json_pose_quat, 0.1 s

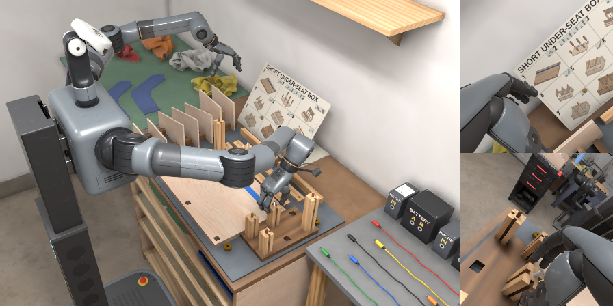R 502 -345 117, 0 0 -100, -100 0 0, 46, tips 16 15 124, 26 78 125, 6 78 125, -13 40 67. L 694 268 289, 0 1 -100, -100 10 0, 96, tips 17 13 122, 29 -106 123, 6 -107 125, -18 -107 121. Base. Camera -204 -1165 1196, 42 66 -62, 84 -54 1
{"right": {"position": [0.502, -0.345, 0.117], "rotation": [0.002, 0.708, -0.706, 0.000], "gripper": 0.046, "thumb": [0.016, 0.015, 0.124], "index": [0.026, 0.078, 0.125], "middle": [0.006, 0.078, 0.125], "ring": [-0.013, 0.040, 0.067]}, "left": {"position": [0.694, 0.268, 0.289], "rotation": [0.001, -0.671, 0.741, 0.002], "gripper": 0.096, "thumb": [0.017, 0.013, 0.122], "index": [0.029, -0.106, 0.123], "middle": [0.006, -0.107, 0.125], "ring": [-0.018, -0.107, 0.121]}, "base": [0.000, 0.000, 0.000]}

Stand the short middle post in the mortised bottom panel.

{"right": {"position": [0.502, -0.345, 0.098], "rotation": [0.001, 0.708, -0.706, 0.000], "index": [0.027, 0.078, 0.125], "middle": [0.006, 0.079, 0.125], "ring": [-0.013, 0.041, 0.066]}}
